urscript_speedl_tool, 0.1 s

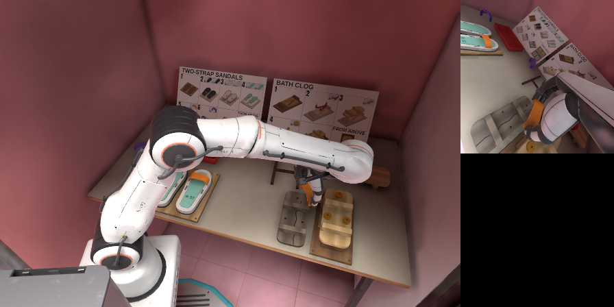R 225 755 621, 2 100 1, -20 0 98, 72, tips 21 19 177, 34 112 178, 10 112 178, -15 61 79, -31 59 72. Base. Camera 902, -3 68 73, 100 4 0

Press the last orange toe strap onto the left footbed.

speedl(in_tool([0.199, 0.144, 0.011, 0.04, 0.01, -0.52]), a=5)
rq_move(149)
set_thumb([0.000, 0.000, 0.000])
set_index([0.000, 0.000, 0.000])
set_middle([0.000, 0.000, 0.000])
set_ring([0.000, 0.000, 0.000])
set_little([0.000, 0.000, 0.000])
set_base([0.000, 0.000, 0.00])
